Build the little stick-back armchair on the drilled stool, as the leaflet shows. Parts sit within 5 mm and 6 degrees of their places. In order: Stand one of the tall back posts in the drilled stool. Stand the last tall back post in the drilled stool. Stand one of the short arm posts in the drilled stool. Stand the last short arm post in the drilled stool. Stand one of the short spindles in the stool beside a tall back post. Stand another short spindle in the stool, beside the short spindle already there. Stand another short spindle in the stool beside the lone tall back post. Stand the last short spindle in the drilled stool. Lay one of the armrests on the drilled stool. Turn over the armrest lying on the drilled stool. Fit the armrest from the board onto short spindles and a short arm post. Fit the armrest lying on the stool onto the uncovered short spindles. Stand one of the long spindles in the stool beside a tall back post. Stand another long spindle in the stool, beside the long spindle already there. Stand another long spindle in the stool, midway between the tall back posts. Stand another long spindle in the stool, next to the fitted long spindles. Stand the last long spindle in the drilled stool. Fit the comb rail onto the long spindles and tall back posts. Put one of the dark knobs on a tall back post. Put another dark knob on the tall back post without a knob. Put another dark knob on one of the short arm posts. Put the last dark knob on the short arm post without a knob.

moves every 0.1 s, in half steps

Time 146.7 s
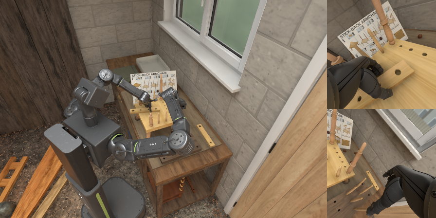C543 R529707470500600500572500569056t512493604i512588604m505537563r492534555l482532551e526671378 L481764534520598493514490401050t513492605i517429605m503430605r490430602l477428592e408685522

R462498519500488500500t500514501i500489501 L492458498l500497500
R432498537500476500500t500506500i500489500 L470448490
R410504553500468500500t500504500i500494500e492470552 L441448481
R403518574500460500500t500505500l500501499e492470571 L410450473
R411536589500456500500t500502500i500498500e493478586 L388450469
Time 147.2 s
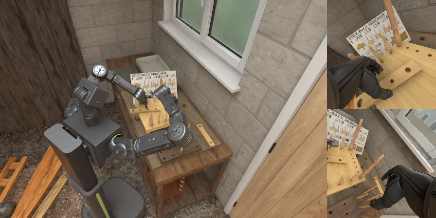C543 R514708480500600499557500582037t512506604i513575605m505537563r492534555l482533550e524666386 L471754531521598493514490401052t513493604i517428605m503428605r490428602l477426592e399678523

R428554599500454500500e499496596 L373456476
R444566604502456501500i500499500e501510601 L368462493
R458572606502456501500e501522603 L372476526
R464576606502458501500e501530603 L379488556e368504506
R468578607502458501500e496540604 L395504584e381522504
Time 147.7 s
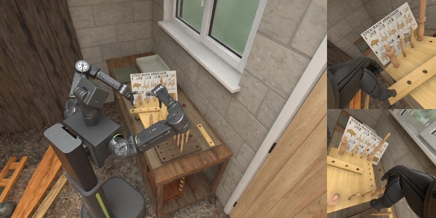C543 R503722502500600499528501596037t512505604i513574605m505537563r492534555l482533550e524667407 L445748535521598493514490401052t513493604i517428605m503428605r490428602l477426592e373672525

R470580608502458501500e494548605 L408516603e398532503
R472580607502458501500e490558604 L422522614e412550506
R474580607504458501500e484566604 L429524618e422562507
R473582605504460501500 L431526619e429576507
R475586599504462501500 L431526619e437582505
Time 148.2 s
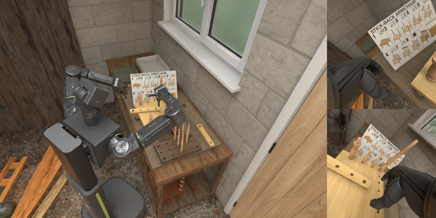C543 R497739525500600499498501600037t512505604i513574605m505537563r492534555l482533550e521679429 L429752559520598492513489401052t513493604i517428605m503428605r490428602l477426592e353683526

R479592579503468499500 L431526619e451576503
R486596556503476499500 L434524615e466562502
R492590531 L445520594e483538501
R498576512 L459514569
R500550500 L478506537
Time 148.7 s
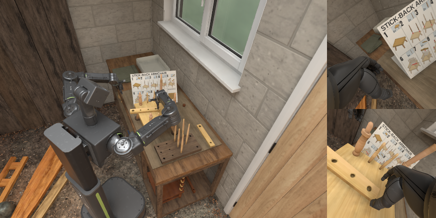C543 R495758535500600499485501599037t512505604i513574605m505537563r492534555l482533550e517693442 L417757580520598492514489402052t513493604i517428605m503428605r490428602l477426592e345694526

L491502516
hold
hold
L501498498
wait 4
R501500496 L501496496
hold
hold
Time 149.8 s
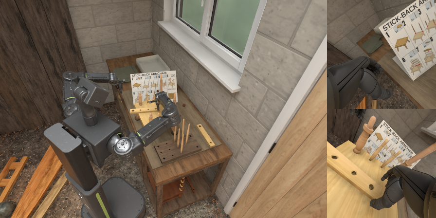C543 R495760535500600500485500599037t512505604i513574605m505537563r492534555l482533550e517695442 L416757582520598493514490401052t513493604i517428605m503428605r490428602l477426592e345695526

R501508496 L501498496
R501520496
R501528496500498500500
R499530496
R499520496
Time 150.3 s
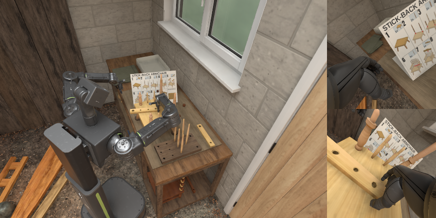C543 R495764535500600500484500599037t512505604i513574605m505537563r492534555l482533550e517697443 L416758582520598493514490401052t513493604i517428605m503428605r490428602l477426592e345695526

hold
R499502497502500501500
Rt500503500i500496500
Rt500505500i500494500
Ri500494500
